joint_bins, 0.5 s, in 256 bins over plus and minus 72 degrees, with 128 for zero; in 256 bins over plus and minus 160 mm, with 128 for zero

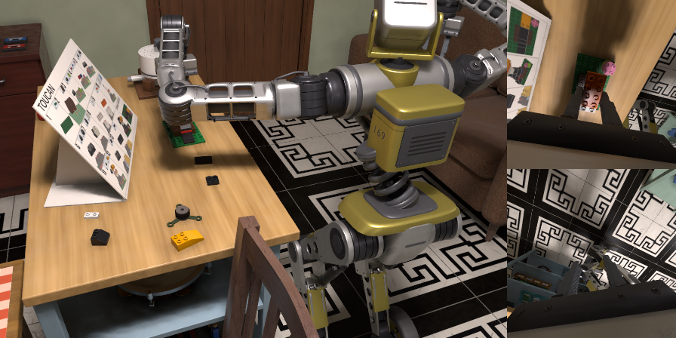R joints 122 78 -82 128 -58 115 -72, 269 -301 1025, 0 0 -100, -76 -65 0, 42. L joints 72 79 -54 93 -93 109 17, 393 470 926, -1 0 -100, 7 -100 0, 31. Torso joints 302. Base. Camera -806 643 1509, 77 -27 -57, -31 -95 2

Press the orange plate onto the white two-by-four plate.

128 128 128 128 128 128 128 97 129 128 129 128 128 129 128 44 128 128 128 128
